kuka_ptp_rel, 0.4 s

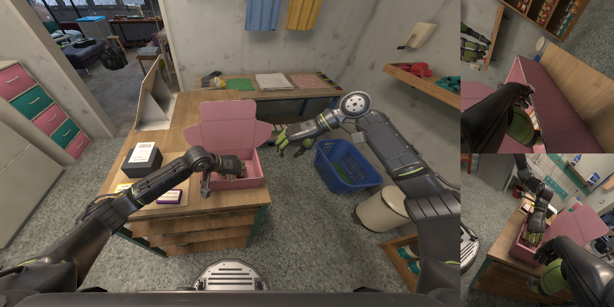R joints 52 49 -36 96 100 -87 -50, 463 -209 158, 1 9 -100, 7 99 9, 35, tips 15 21 124, 21 72 125, 4 72 125, -12 73 121, -27 75 109. L joints 42 25 -57 104 47 -62 -34, 472 -4 21, 40 2 -91, -7 100 0, 62, tips 15 -9 124, 21 -88 125, 4 -85 126, -13 -85 121, -28 -87 109. Torso joints 446. Base. Head 0 48. Camera 102 -1 563, 67 0 -75, 0 -100 0

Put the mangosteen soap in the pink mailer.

R: PTP_REL {A1 -0.02, A2 0.03, A3 0.01, A4 0.07, A5 0.00, A6 0.02, A7 0.03}
R: GRIP(34.7)
L: PTP_REL {A1 6.48, A2 -0.01, A3 3.25, A4 5.40, A5 4.42, A6 -8.79, A7 4.79}
L: GRIP(60.9)
L: SET_index({index_x 0.0, index_y 3.4, index_z 0.0})
